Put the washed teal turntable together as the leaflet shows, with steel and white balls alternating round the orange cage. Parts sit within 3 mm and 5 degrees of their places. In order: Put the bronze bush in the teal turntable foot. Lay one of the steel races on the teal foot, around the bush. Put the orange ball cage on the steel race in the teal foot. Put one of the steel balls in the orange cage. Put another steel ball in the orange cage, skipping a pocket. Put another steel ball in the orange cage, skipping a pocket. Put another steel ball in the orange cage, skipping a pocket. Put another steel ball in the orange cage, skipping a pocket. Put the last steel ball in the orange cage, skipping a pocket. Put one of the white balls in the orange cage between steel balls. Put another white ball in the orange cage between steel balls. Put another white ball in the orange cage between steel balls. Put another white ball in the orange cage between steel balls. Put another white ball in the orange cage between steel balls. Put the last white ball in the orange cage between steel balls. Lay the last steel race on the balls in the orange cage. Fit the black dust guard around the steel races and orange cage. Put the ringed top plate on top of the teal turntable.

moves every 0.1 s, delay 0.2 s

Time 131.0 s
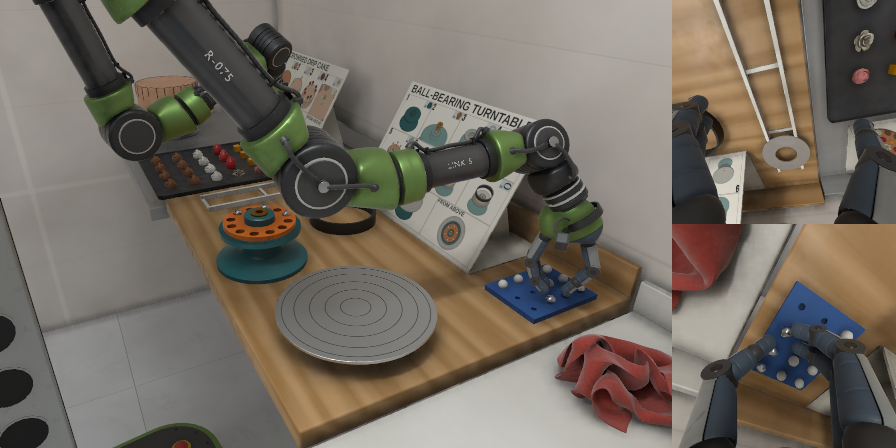C527 R588619429500600500409500542017t500482645i512517647m488516647e489563411 L459599562500600499483501599126t500586639i512415640m488415640e396576500

R498516501
R498515501
R499510500
hold
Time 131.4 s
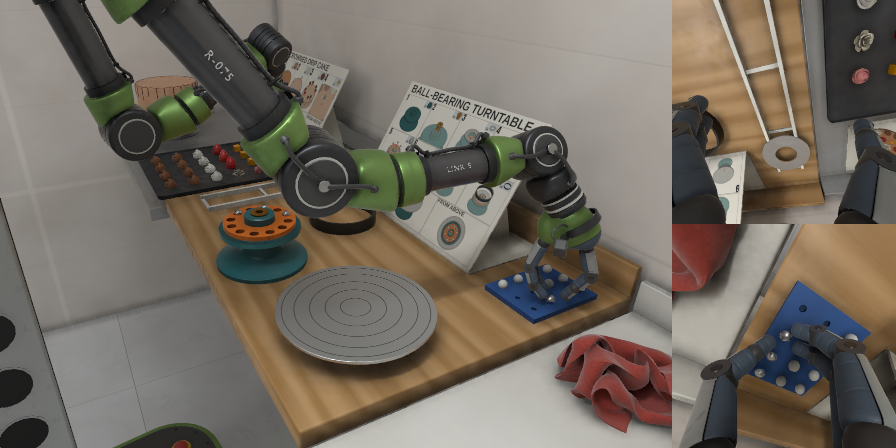C527 R588623430500600500409500542017t500482645i512517647m488516647e489563411 L459599562500600499483501598126t500586639i512415640m488415640e396576500

Rm500501500
Rt500500501
hold
Rt500503500i500496500m500496500
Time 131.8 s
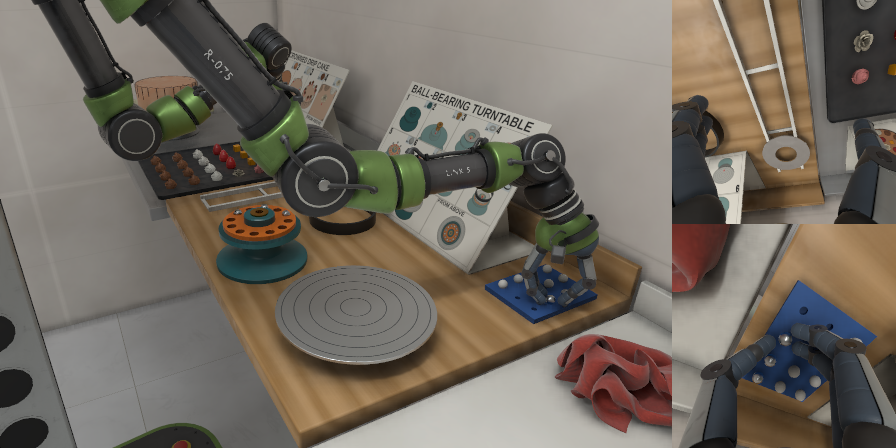C527 R588625430500600500409500542017t500482645i512516646m488516646e490563411 L459599562500600499483501599126t500586639i512415640m488415640e396576500

Rt500504500
Rt500504500i500495500m500495500
Rt500504500i500495500m500495500
Rt500504500i500498500m500495500
Rt500499500i500501500m500495500
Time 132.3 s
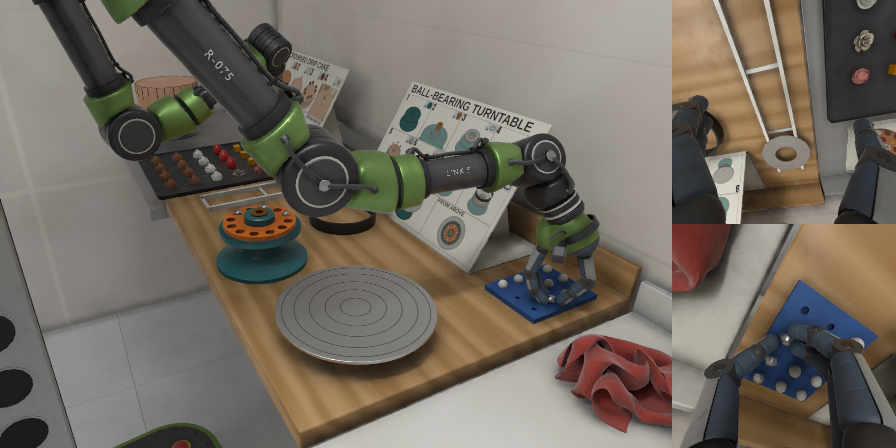C527 R588625430500600500409500542010t500486645i512513646m488513646e490563411 L459599562500600499483501599126t500586639i512415640m488415640e396576500

Rt500501499i500498499m500499499
Rt500505498i500495498m500498498
Rt500509497i500493498m500496498
Rm500495498
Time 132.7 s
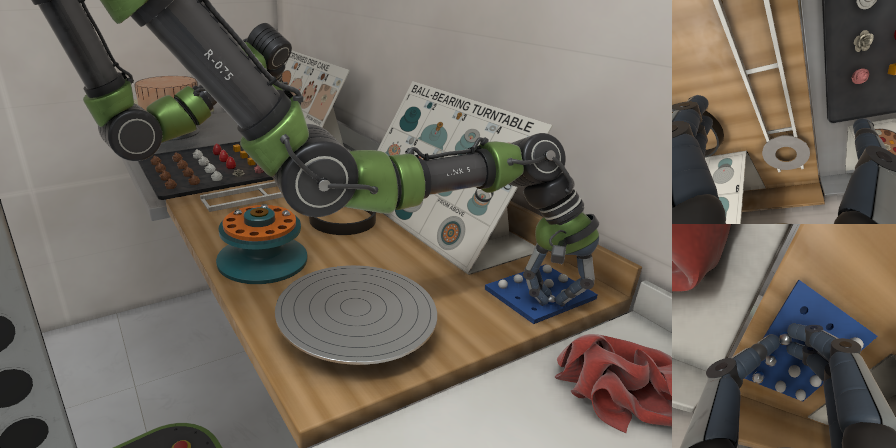C527 R588625430500600500409500542008t500486645i512513646m488510647e490563411 L459599562500600499483501598126t500586639i512415640m488415640e396576500

R498500500
R498493499
R497485500500499500500i500493498
R492478501500495500500
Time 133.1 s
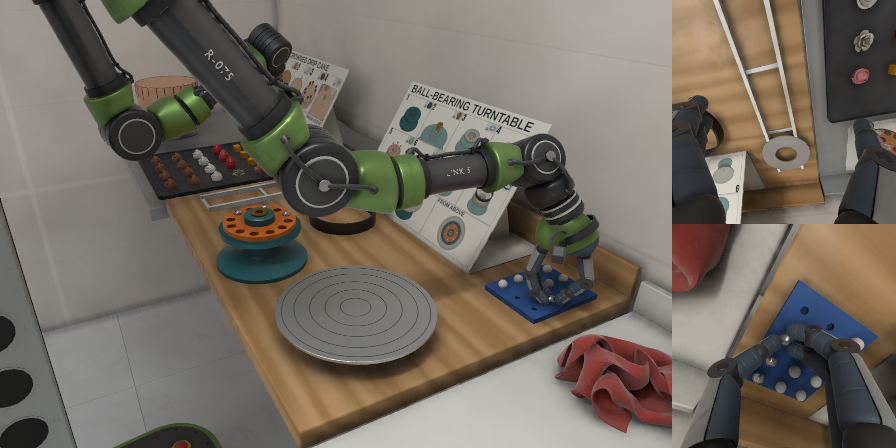C527 R588625430500600500409500542005t500488645i512511646m488509646e490563411 L459599562500600499483501599126t500586639i512415640m488415640e396576500

R483476504500490500500
R466476507500485500500
R452476512500481500500
R441479514500479500500
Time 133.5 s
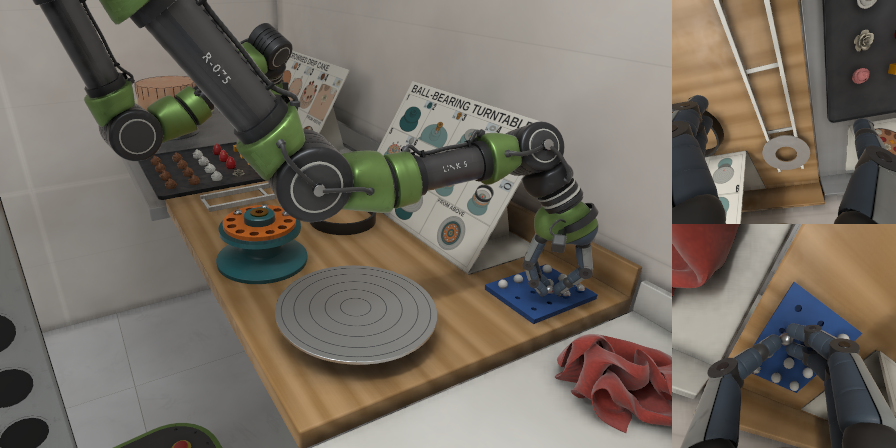C527 R586619430500600500407500538004t500489645i512512647m488509646e487565410 L459599562500600499483501599126t500586639i512415640m488415640e396576500

R436482516500479500500
R435485516500480501500
R434487516500480501500
R434488516500480501500
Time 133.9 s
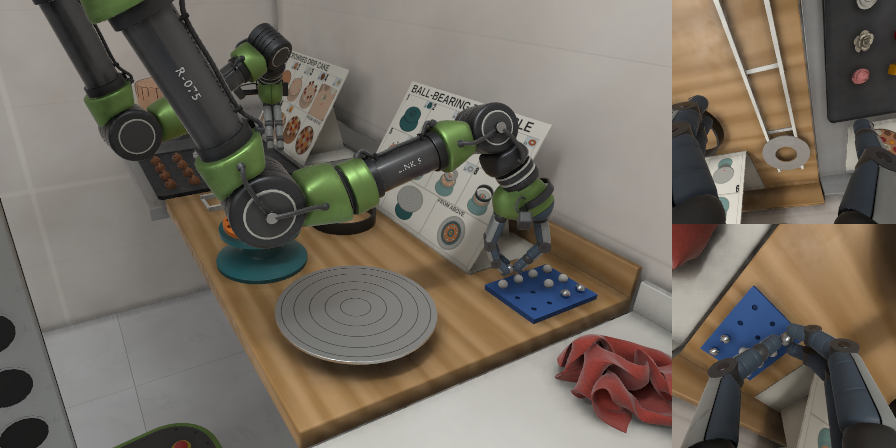C527 R567612435501600500401501515004t500489645i512512647m488509646e470573407 L459599562500600499483501598126t500586639i512415640m488415640e396576500

R434489515500481501500
R434490516500481501500
R434491516500481501500
R434492516500481501500
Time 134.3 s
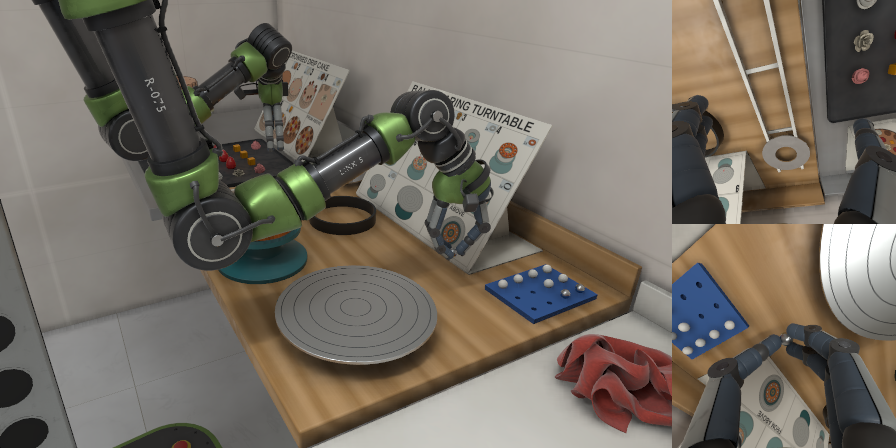C527 R545607440501600500400501491004t500489645i512512647m488509646e453578402 L459599562500600499483501598126t500586639i512415640m488415640e396576500

R434492516501481501500
R434492516501482501500
R434493516500481501500
R433493516500481501500i500492497
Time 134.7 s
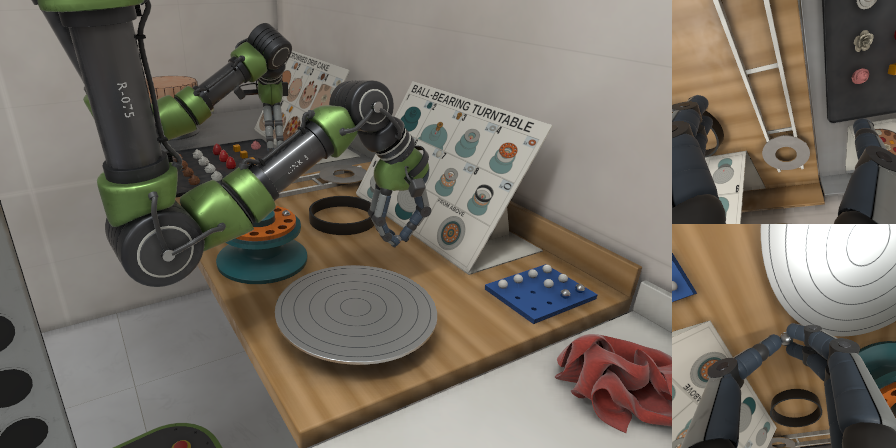C527 R522604446501600500405501468004t500489645i512512647m488509646e438580395 L459599562500600499483501598126t500586639i512415640m488415640e396576500

R434494516500481501500
R434494516501481501500
R434495516500481501500
R433496516500481501500
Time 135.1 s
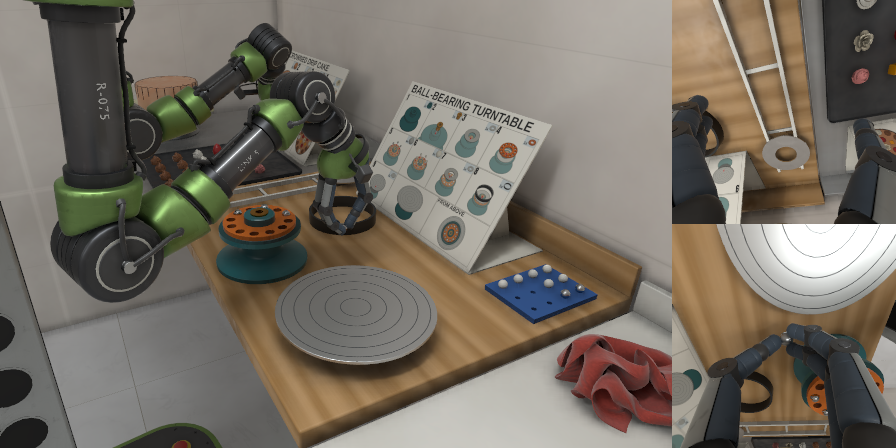C527 R498602452501600500415501447004t500489645i512511647m488509646e428579384 L459599562500600499483501599126t500586639i512415640m488415640e396576500

R433497516500480501500
R433498516501479501500
R435499516501478501500
R441502514500479502500
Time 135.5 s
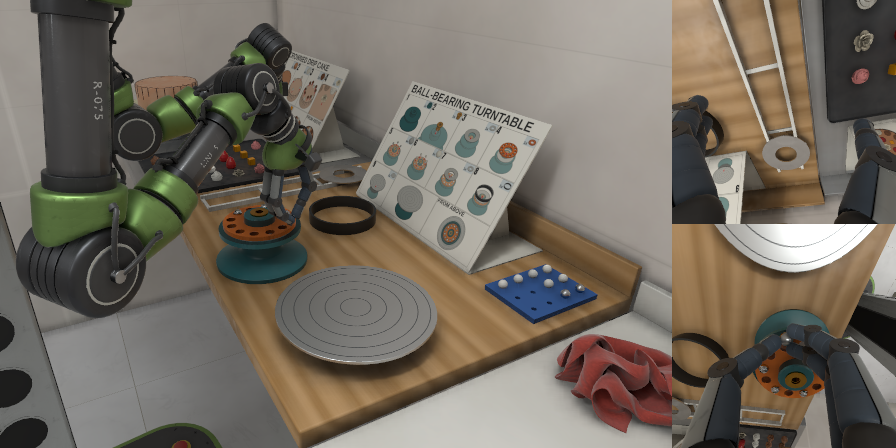C527 R475600457501600499430500429004t500489645i512511647m488509646e428577373 L459599562500600499483501599126t500586639i512415640m488415640e396576500

R451505512500481502500
R467508508500486502500
R482510504501491501500
R493512501501495501500
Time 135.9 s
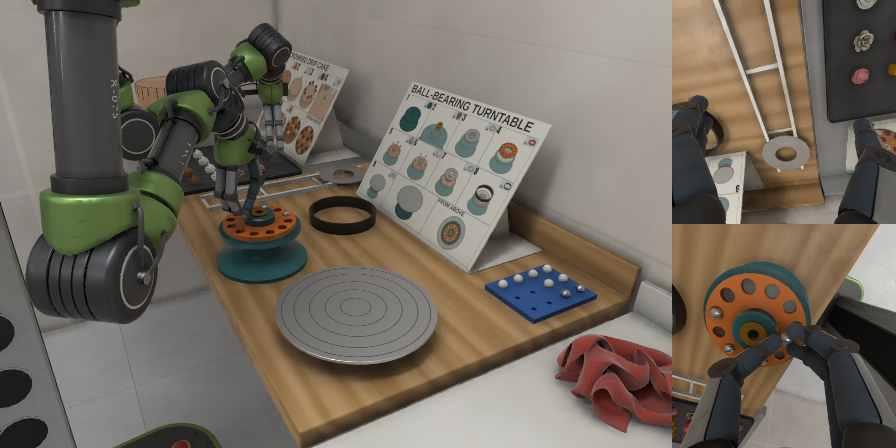C527 R455600462501600500450500414004t500489645i512511647m488509646e434576368 L459599562500600499483501599126t500586639i512415640m488415640e396576500

R497513500
R499510500
hold
hold
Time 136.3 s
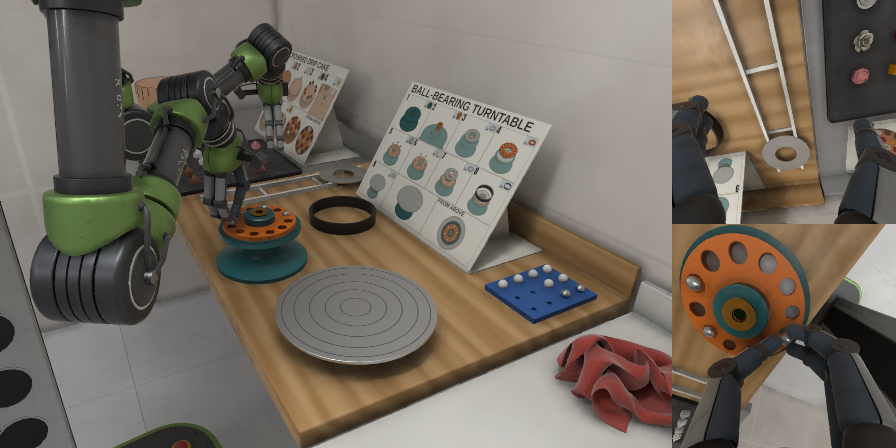C527 R450604464500600500458500409004t500489645i512511647m488509646e435575366 L459599562500600499483501599126t500586639i512415640m488415640e396576500

hold
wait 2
Ri500491496m500497499
hold
hold
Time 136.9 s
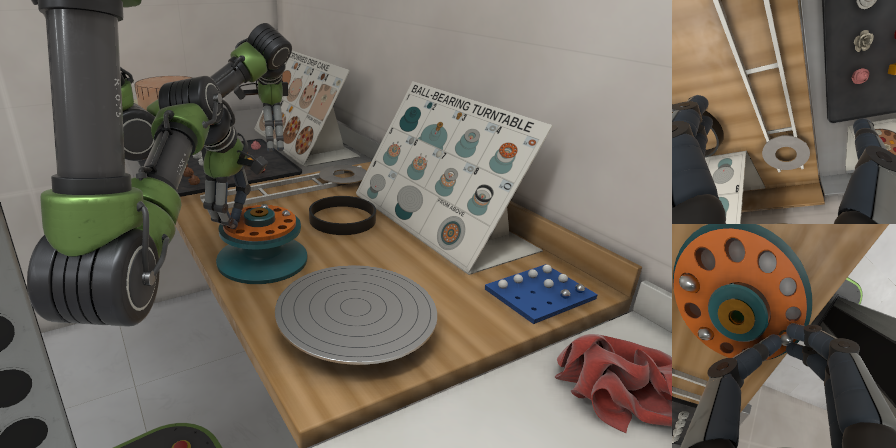C527 R450606464500600500458500409004t500489645i512511647m488509646e435575365 L459599562500600499483501599126t500586639i512415640m488415640e396576500

Rt500503499i500496499m500498500
Rt500501500i500500501m500499500
Rt500499500i500502500m500501500
Rt500497500i500503500m500503500
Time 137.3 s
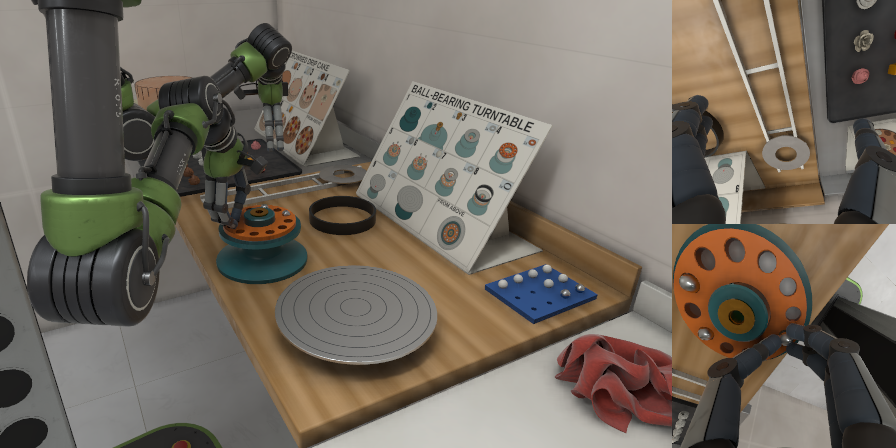C527 R450606464500600500458500409005t500488645i512511647m488509646e435575365 L459599562500600499483501599126t500586639i512415640m488415640e396576500

Rt500496499i500504499m500504499
R499500499t500497500m500505500
Rt500497500m500504500
Rt500498501m500503501
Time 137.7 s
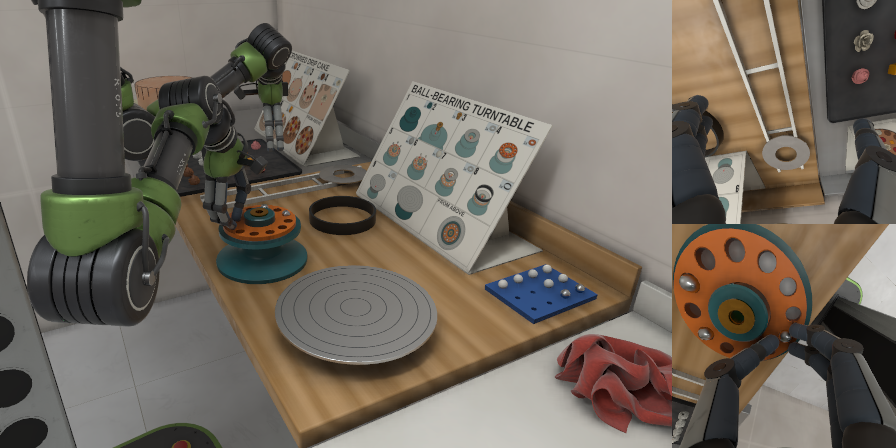C527 R450606464500600500458500409011t500485645i512515647m488512646e435575365 L459599562500600499483501599126t500586639i512415640m488415640e396576500

R499495499
R499488499
R503483501500502500500m500501500
R509484504500505500500
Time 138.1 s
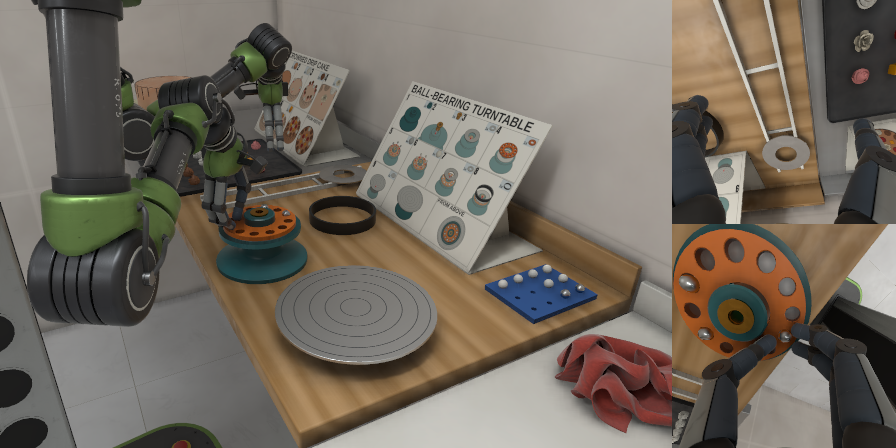C527 R450605464500600500457500409016t500483645i512516646m488516647e435575365 L459599562500600499483501599126t500586639i512415640m488415640e396576500

R522486508499509500500
R539487512499513500500
R553489515500515499500
R562491515500516499500
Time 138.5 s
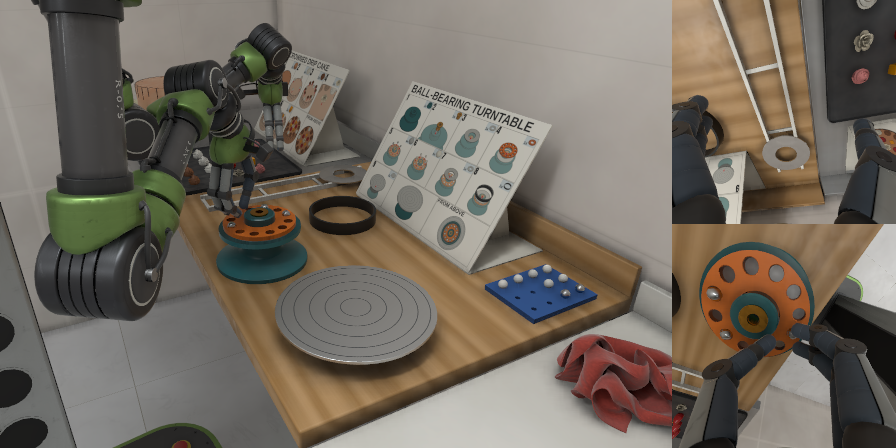C527 R455600465499600500451500413017t500482646i512516646m488516646e435576370 L459599562500600499483501599126t500586639i512415640m488415640e396576500

R565493512500516499500
R567494509500516499500
R568496506500515499500
R569498503500515499500
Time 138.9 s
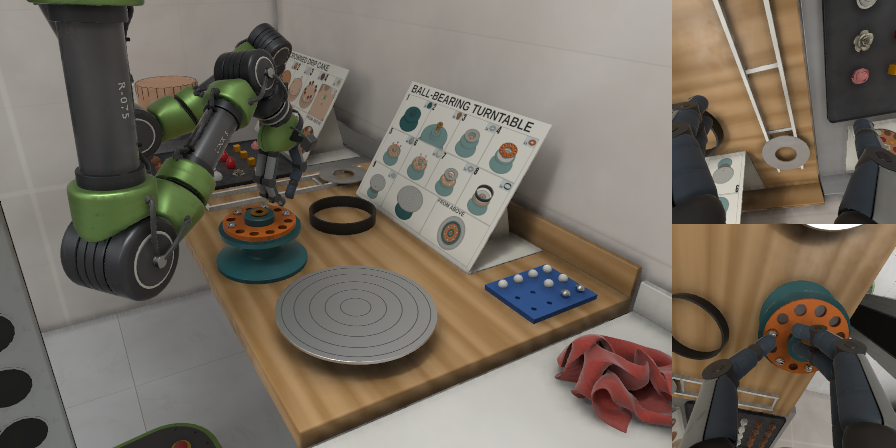C527 R477597471499600500435500424017t500482646i512516646m488516646e434579385 L459599562500600499483501599126t500586639i512415640m488415640e396576500

R569499500500515499500
R568500498500516499500
R568501495500516499500
R568503492500515499500
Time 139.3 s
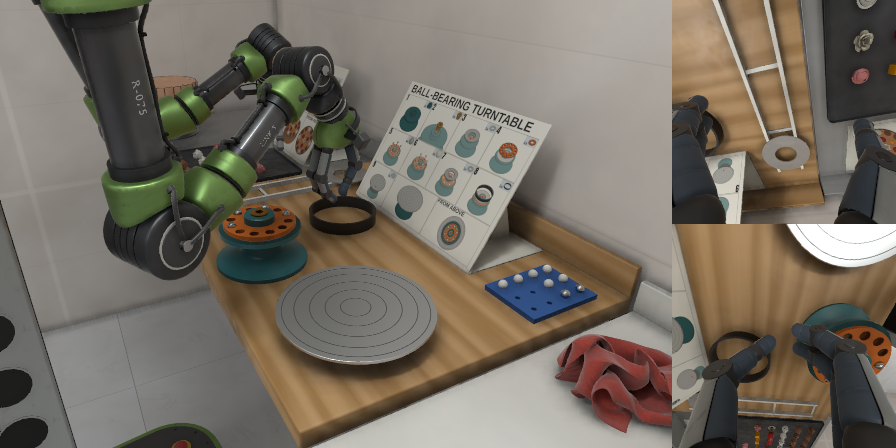C527 R501596472499600500422499437017t500482646i512516646m488516646e440580398 L459599562500600499483501599126t500586639i512415640m488415640e396576500

R567504489500515499500
R567505487500515499500
R566506484500515499500
R565507482500515499500
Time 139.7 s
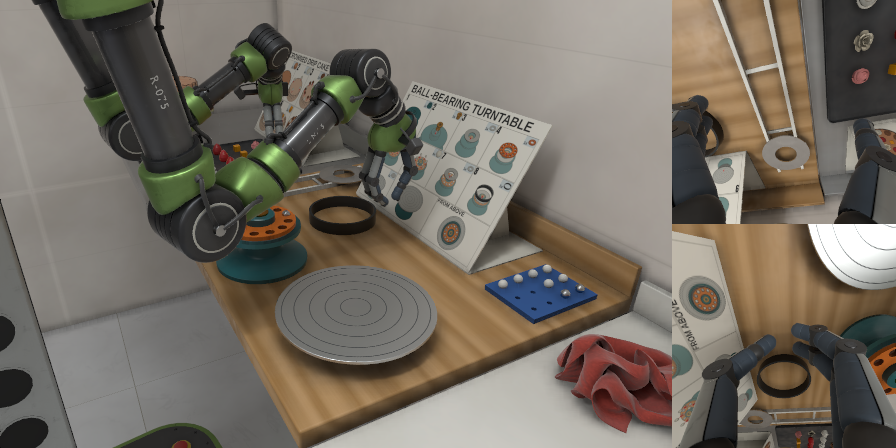C527 R525597469499600500412499452017t500482646i512516646m488516646e451578407 L459599562500600499483501599126t500586639i512415640m488415640e396576500

R564508479500515499500
R563509477500515498500
R562510474500515498500
R561512471499515499500
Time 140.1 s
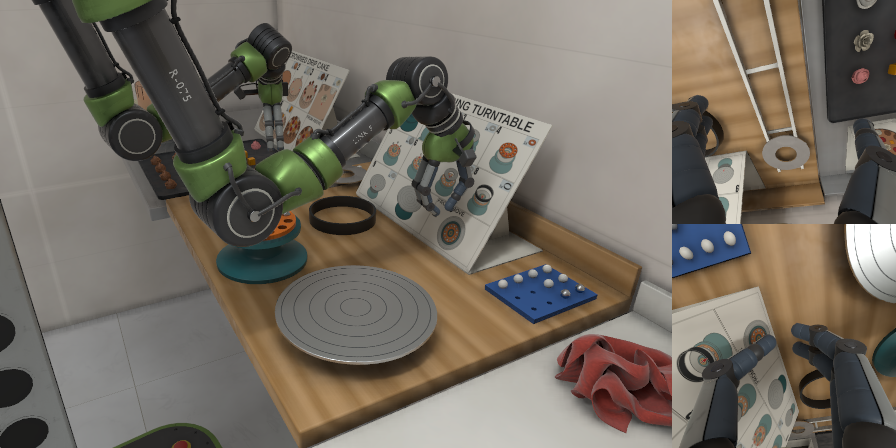C527 R548600463499600500405499469017t500482646i512516646m488516646e463575412 L459599562500600499483501599126t500586639i512415640m488415640e396576500

R559513469500515499500
R558514467500515499500
R556516465500515499500
R554518463500516499500
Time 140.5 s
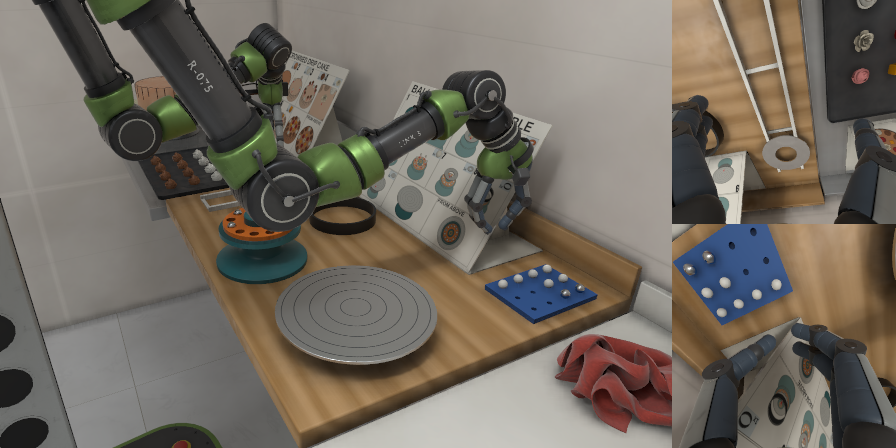C527 R570604453499600500401499487017t500482646i512516646m488516646e476570414 L459599562500600499483501599126t500586639i512415640m488415640e396576500

R549522463500516499500
R543525464500516499500
R532526471499513499500
R518524482499509499500
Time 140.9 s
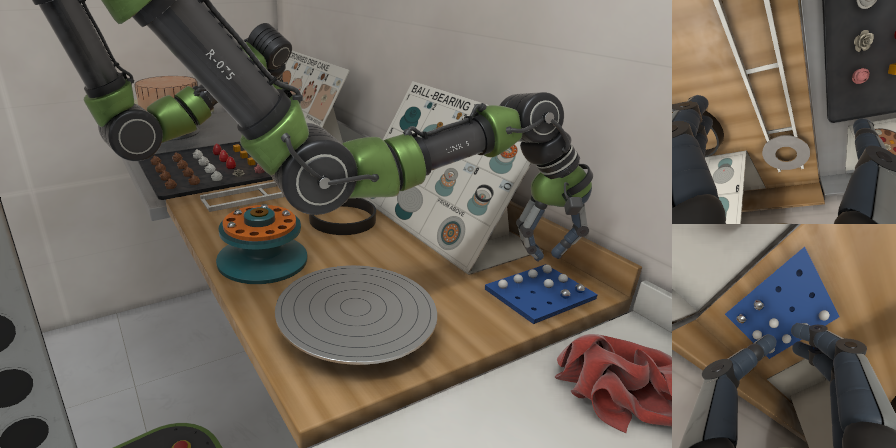C527 R589611440499600501400499506017t500482646i512516646m488516646e489563413 L459599562500600499483501599126t500586639i512415640m488415640e396576500

R507519492499505498500
hold
R499503500500501499500
hold
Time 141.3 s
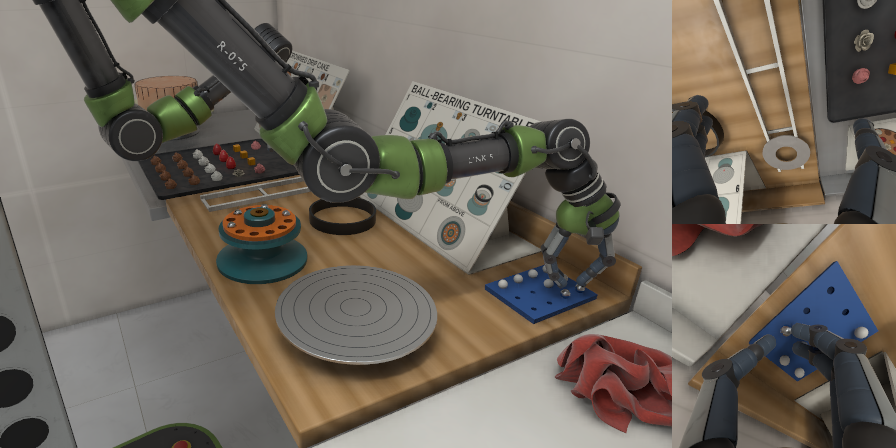C527 R596619434499600500401499517017t500483646i512517646m488516646e496558412 L459599562500600499483501599126t500586639i512415640m488415640e396576500

hold
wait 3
R498505500
R497511500
R497515500
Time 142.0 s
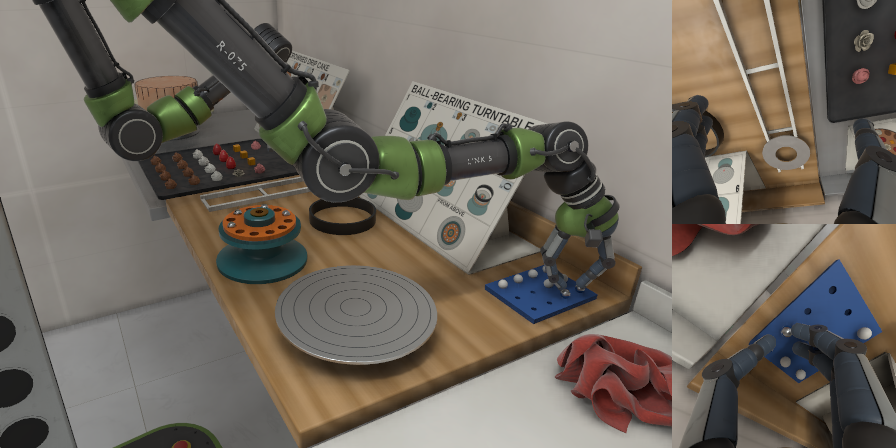C527 R596620434500600500402500518017t500483646i512517646m488516646e496558412 L459599562500600499483501599126t500586639i512415640m488415640e396576500

R498514500
R498510500
hold
Rt500499500
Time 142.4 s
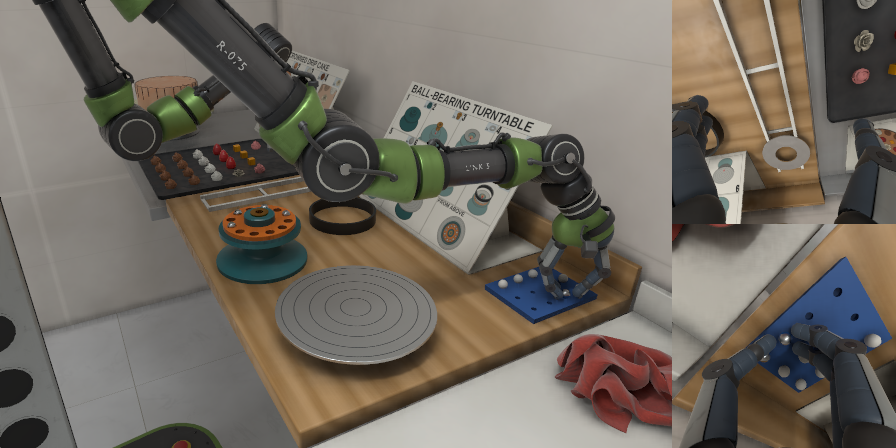C527 R596625434500600500402500518017t500483646i512517646m488516646e496558412 L459599562500600499483501599126t500586639i512415640m488415640e396576500

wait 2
Rt500504500i500496500m500496500
hold
Ri500496500m500496500
Rt500504500i500496500m500496500
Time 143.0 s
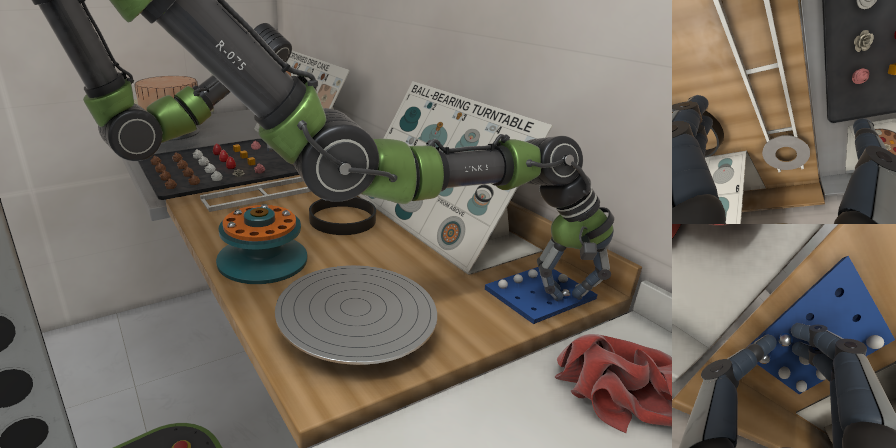C527 R596625434500600500402500518016t500483645i512516646m488516646e496558412 L459599562500600499483501599126t500586639i512415640m488415640e396576500

Rt500504500i500496500m500496500
Rt500502500i500496500m500495500
Ri500499500m500499500
Rt500504498i500497498m500498498
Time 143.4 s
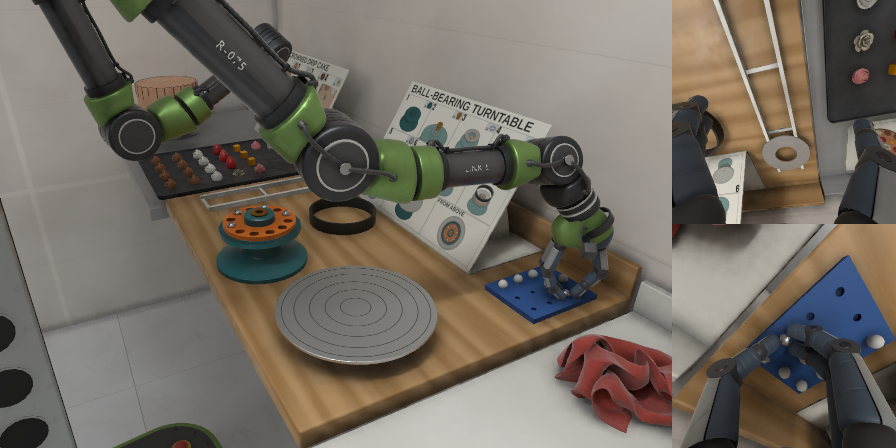C527 R596625434500600500402500518007t500487646i512511647m488511647e496558412 L459599562500600499483501599126t500586639i512415640m488415640e396576500

Rt500508497i500495498m500496498
Rt500508496i500494497m500495497
R498497499m500495498
R498489499t500507497i500494498
R494482500500499500500
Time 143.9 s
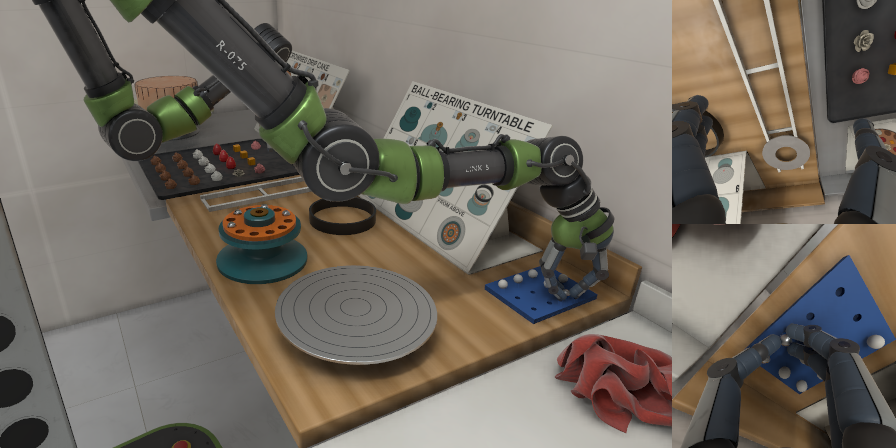C527 R596625434500600500402500518005t500488645i512511646m488510646e496558412 L459599562500600499483501598126t500586639i512415640m488415640e396576500

R485479502500498500500
R469480505500496500500
R454481508500495500500
R442482509500494500500
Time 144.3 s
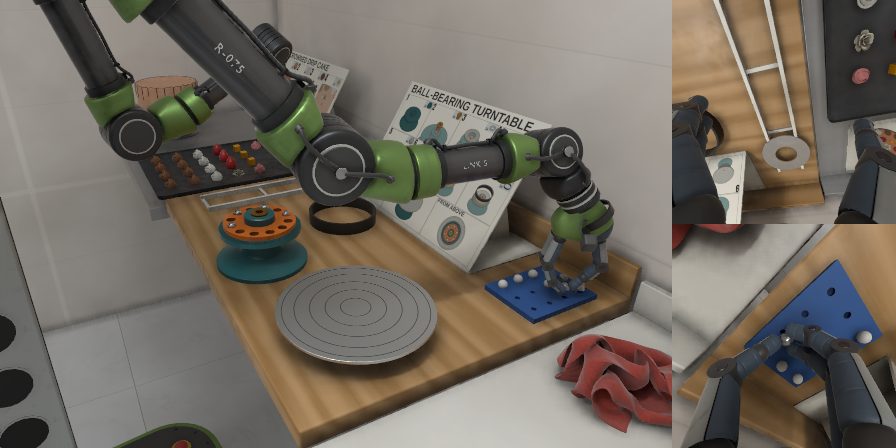C527 R594621434500600500401500517005t500489644i512511646m488510646e494560412 L459599562500600499483501599126t500586639i512415640m488415640e396576500

R436484510500495500500
R434485511500495501500
R433487511500495501500
R433487511500495501500
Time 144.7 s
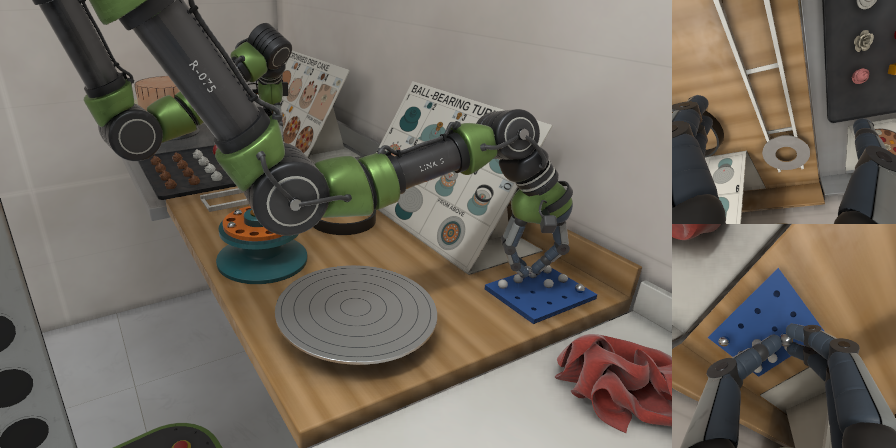C527 R576614437501600500401501510004t500489644i512511646m488510646e477570409 L459599562500600499483501598126t500586639i512415640m488415640e396576500

R433489510500495501500
R433489510500495501500
R433489510500495501500
R433489511500495501500
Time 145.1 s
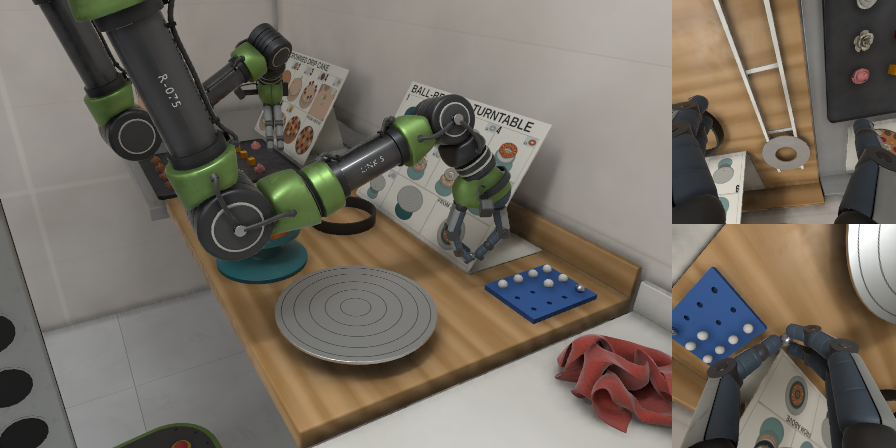C527 R553610441501600500400501505004t500489644i512511646m488510646e460577405 L459599562500600499483501598126t500586639i512415640m488415640e396576500

R434490511500495501500
R434491511500495501500
R434491510500495501500
R433491511500495501500
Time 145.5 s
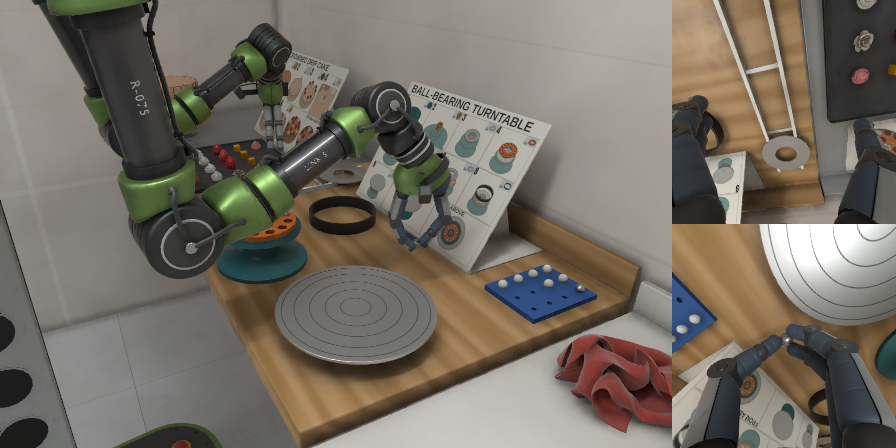C527 R530606445501600500400501498004t500489644i512511646m488510646e444580399 L459599562500600499483501598126t500586639i512415640m488415640e396576500

R433492511500495501500
R433493511500495501500
R433493510500495501500
R433493510500495501500
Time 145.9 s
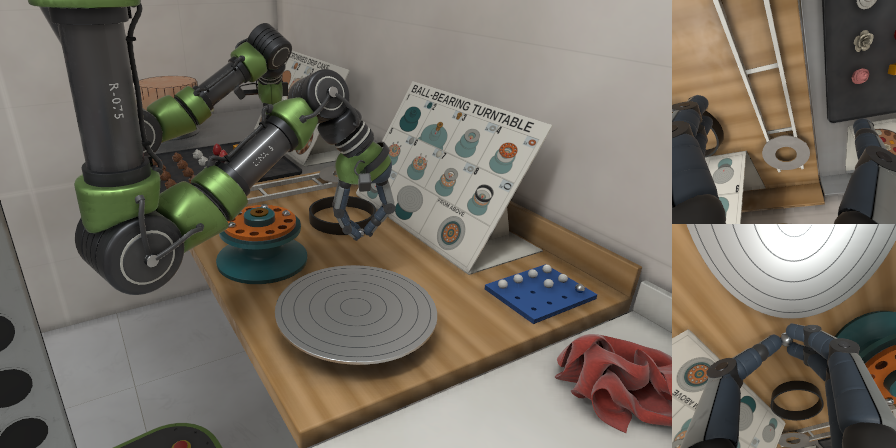C527 R506603449501600500400501492004t500489644i512511646m488510646e433580389 L459599562500600499483501598126t500586639i512415640m488415640e396576500

R433494511500495501500
R434497511500495501500
R438499510500494501500
R448503508500495501500
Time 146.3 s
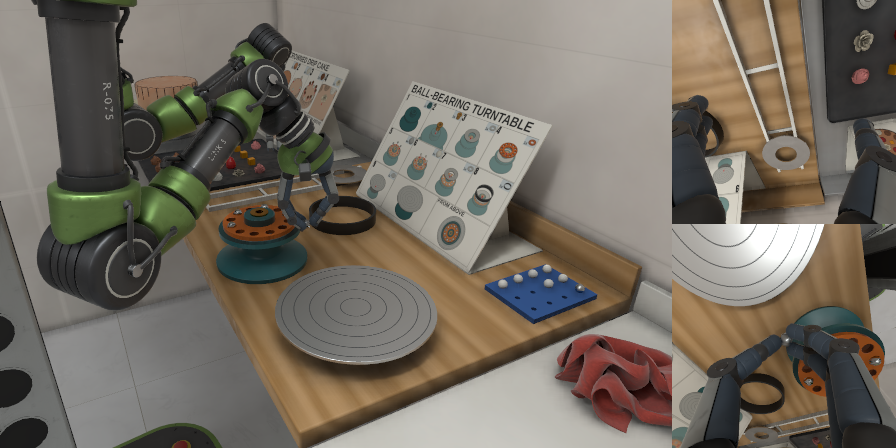C527 R483601452501600500401501486004t500489644i512511646m488510646e430578378 L459599562500600499483501599126t500586639i512415640m488415640e396576500

R464508506501496501500
R479512504501497501500t500506498i500493497
R490515502
R496512500
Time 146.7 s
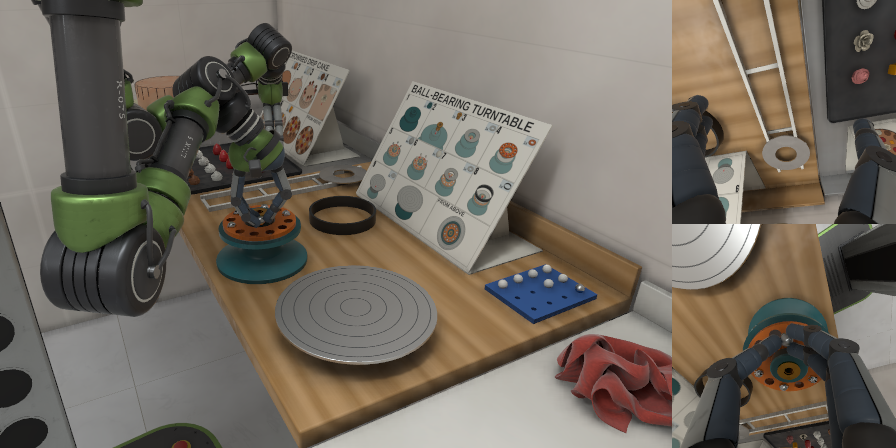C527 R464601455501600500402501480004t500489644i512511646m488510646e435577373 L459599562500600499483501599126t500586639i512415640m488415640e396576500

R499508499500500501500
hold
hold
hold
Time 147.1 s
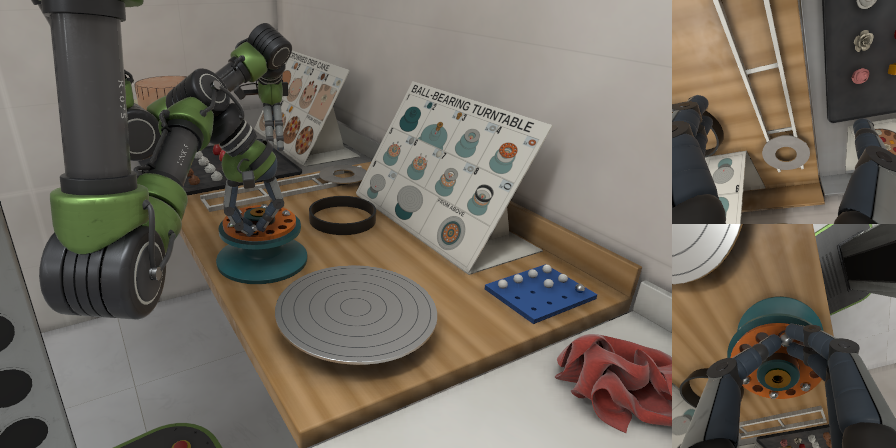C527 R462606456500600500402500478004t500488644i512510646m488510646e435577370 L459599562500600499483501599126t500586639i512415640m488415640e396576500

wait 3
Rt500503499i500497499m500498499
Rt500499500i500499500m500499500
Rt500498500i500502500m500502500
Rt500497500i500503500m500503500
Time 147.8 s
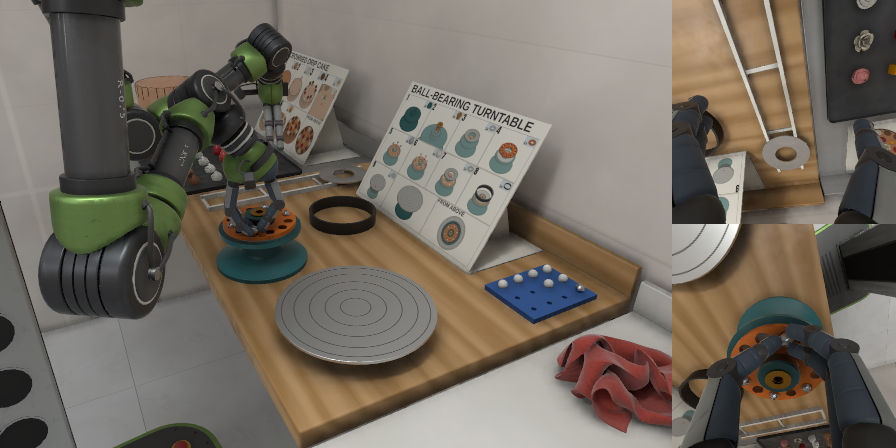C527 R462606456500600500402500479005t500488645i512511646m488510646e435577370 L459599562500600499483501599126t500586639i512415640m488415640e396576500

Rt500497500i500504500m500504500
Rt500497500i500504500m500505500
Rt500497500i500504500
hold
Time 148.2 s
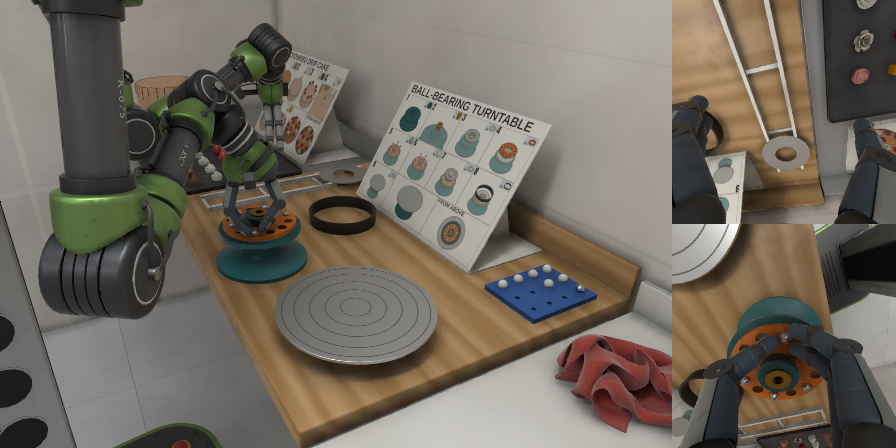C527 R462606456500600500402500479012t500485645i512514646m488513646e435577371 L459599562500600499483501599126t500586639i512415640m488415640e396576500

R499495500t500498501m500502501
R499488500
R504483499
R514484497500501500500
